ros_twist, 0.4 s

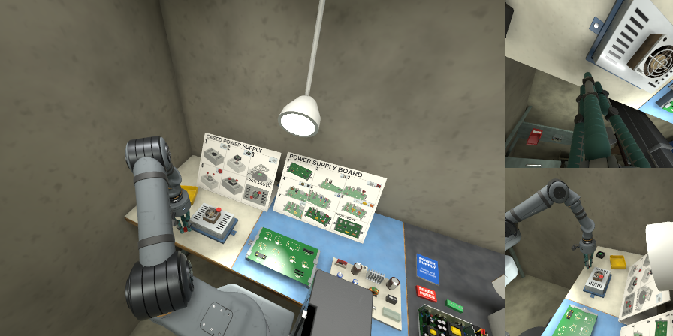R 474 -302 59, -1 0 -100, -33 -95 0, 20. Base. Camera -25 91 888, 32 -69 -65, -91 -42 0

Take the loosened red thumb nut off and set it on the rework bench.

twist: {linear: {x: 0.016, y: 0.028, z: -0.083}, angular: {x: 0.01, y: -0.01, z: -0.93}}
gripper: {position: 0.010}
cmd_vel: {linear: {x: 0.000, y: 0.000}, angular: {z: 0.000}}
